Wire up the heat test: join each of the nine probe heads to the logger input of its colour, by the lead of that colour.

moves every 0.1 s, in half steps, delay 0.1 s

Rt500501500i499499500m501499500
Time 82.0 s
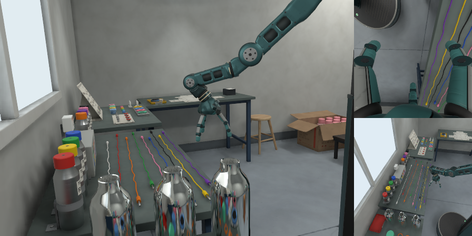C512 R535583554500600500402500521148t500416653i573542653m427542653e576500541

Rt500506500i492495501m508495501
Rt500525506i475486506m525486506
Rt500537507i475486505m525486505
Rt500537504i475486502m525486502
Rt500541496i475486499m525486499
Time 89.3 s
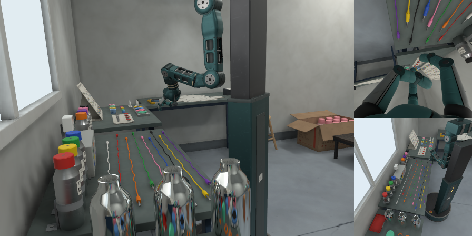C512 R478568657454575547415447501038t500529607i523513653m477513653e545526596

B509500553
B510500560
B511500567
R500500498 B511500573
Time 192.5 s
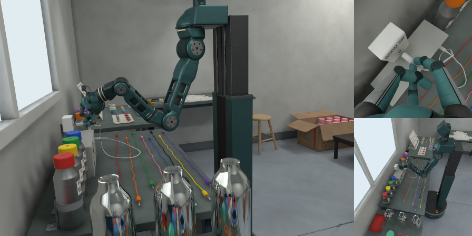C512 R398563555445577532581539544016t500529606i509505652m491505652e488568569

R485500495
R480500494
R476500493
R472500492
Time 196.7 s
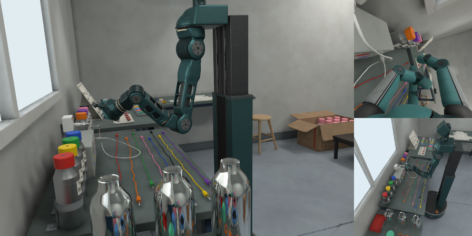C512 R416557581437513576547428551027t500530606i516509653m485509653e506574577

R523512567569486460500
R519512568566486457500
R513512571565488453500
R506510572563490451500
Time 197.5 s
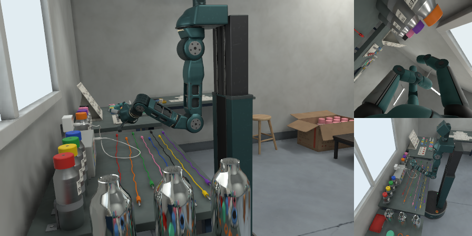C512 R420561612423497564478408469027t500529606i516509653m485509653e517576585

R479512580547490436500
R477514581545490433500
R474516579540488432500
R474516577536486431500
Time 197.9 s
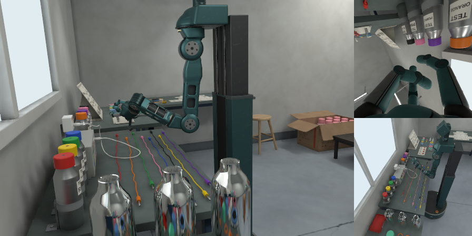C512 R416565629421514559444443439027t500530606i516509653m485509653e510575586

R474516575531484428500
R475518571529482426500
R476522569525480427500
R477528564523476425500
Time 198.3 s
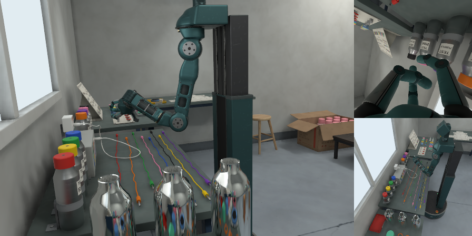C512 R412569643427539556435485426027t500529607i516509653m485509653e500574589

R480532560519474426500
R483536555514472425500
R484542551512470426500
R486546548511468428500
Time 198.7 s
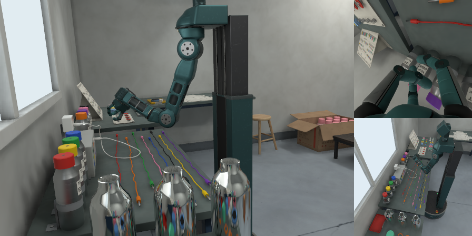C512 R408576657447568551454527415027t500530606i516509653m485509653e488569595

R488552546509466428500
R489554545508466433500
R493558541506470443500
R495560534503476456500
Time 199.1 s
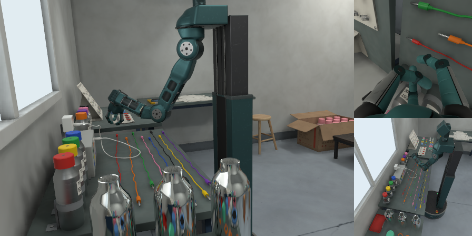C512 R406589668480587545501546411027t500529606i516509653m485509653e477562603

R499550523500484473500
R500536510499492488500
R501520504
R500508502
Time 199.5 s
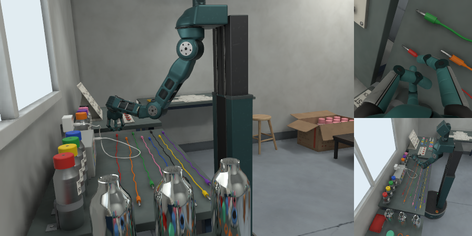C512 R406599672492590544518545412027t500530606i516509653m485509653e475561605

R500502500
hold
hold
R498512509502498500500
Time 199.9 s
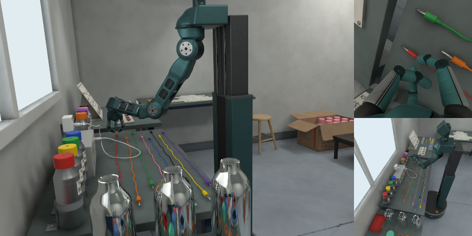C512 R406600672491589544518545412027t500530606i516509653m485509653e475561605

R494522520
R493526524
R495524522
R497522515
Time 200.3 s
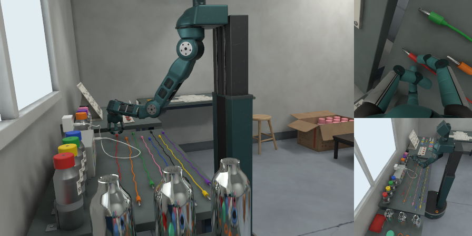C512 R405605677491589544518545413027t500529607i516509653m485509653e473559607

R498518509
R499516504
R498512502
R500506502
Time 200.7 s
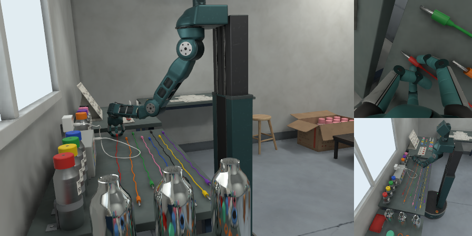C512 R405608678491589545518546413027t500530606i516509653m485509653e472558608

R500504500
Ri499500500
Rm499501500
hold
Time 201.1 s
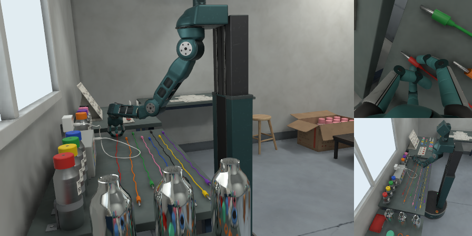C512 R405608678491589545518546413026t500529607i515509652m485509652e472558608

Rm498501500
Ri501501500m497502500
Ri491495499m508495499
Ri481489489m519489489
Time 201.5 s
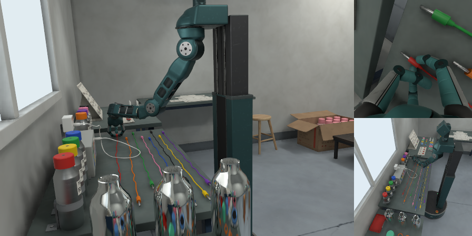C512 R405608678491589545518546413025t500530606i513508652m485509652e472558608

Ri483490490m518489490
Ri485492490m516491490
Ri486493491m515492491
Ri486493491m515492491
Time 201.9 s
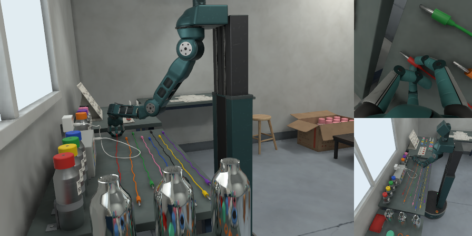C512 R405609678491589545518545413021t500529607i511506652m487507651e472558608

Ri486493491m515492491
hold
hold
hold
R500498500
